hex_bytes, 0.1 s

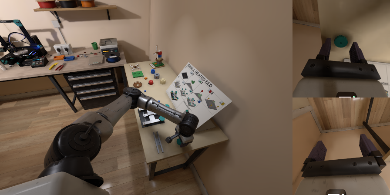R 218 524 -141, 0 100 0, -30 0 95, 94. L 201 625 283, 0 100 0, -26 0 97, 54. Base. Head 73 45. Camera 1461, 0 70 71, 100 0 0

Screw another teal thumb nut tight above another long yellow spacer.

8008008008008008000008077F883F8008008006E1800800800800800
